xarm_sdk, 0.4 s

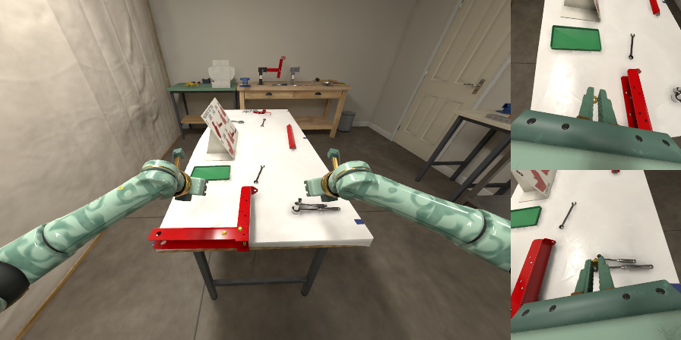R 617 -189 150, 70 14 -70, 21 -98 1, 11. L 619 187 149, 69 -14 -71, -20 -98 0, 10. Base. Head 0 35. Camera 176 0 533, 82 0 -57, 0 -100 0
right.set_servo_cartesian([617.0, -189.5, 150.1, 178.8, -45.5, 13.0])
right.set_gripper_position(82)
left.set_servo_cartesian([618.7, 186.8, 148.8, 179.9, -45.1, -11.3])
left.set_gripper_position(74)
base.move(0.0, 0.0, 0.0)
head.move(0.1, 35.1)

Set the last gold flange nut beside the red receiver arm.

right.set_servo_cartesian([618.1, -189.6, 149.2, 178.9, -45.4, 13.0])
right.set_gripper_position(4)
left.set_servo_cartesian([619.9, 186.5, 147.9, 179.8, -44.9, -11.3])
left.set_gripper_position(0)
base.move(-42.1, -0.6, -0.1)
